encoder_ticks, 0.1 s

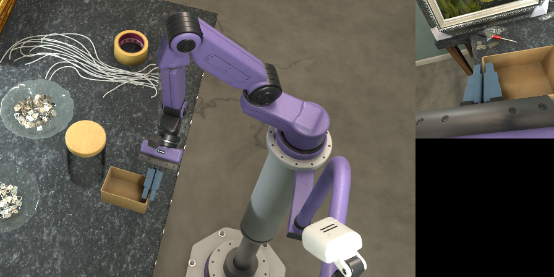R joints 14 -36 41 147 120 59 -8, 329 219 188, 6 82 -57, 100 -7 0, 6. Camera 244 978 1659, -1 -54 -84, -97 -19 14
2206,1641,2514,3716,3415,2714,1954,6

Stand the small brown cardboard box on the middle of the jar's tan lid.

2240,1591,2482,3715,3420,2699,1989,4
